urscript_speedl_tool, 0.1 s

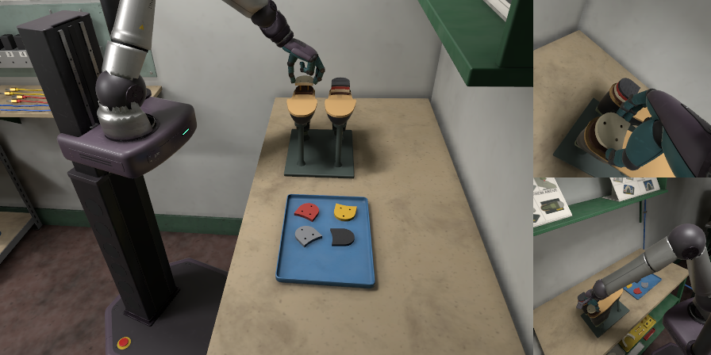R 88 535 1218, 1 100 0, 99 -1 -11, 53, tips 15 11 124, 23 79 126, 6 79 126, -10 41 61, -22 40 55. Base. Camera 1576, -4 60 80, 100 6 0

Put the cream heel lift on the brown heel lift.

speedl(in_tool([-0.001, 0.002, 0.012, 0.00, 0.00, 0.00]), a=5)
rq_move(154)
set_thumb([0.000, 0.000, 0.000])
set_index([0.000, 0.000, 0.000])
set_middle([0.000, 0.000, 0.000])
set_ring([0.000, 0.000, 0.000])
set_little([0.000, 0.000, 0.000])
set_base([0.000, 0.000, 0.00])
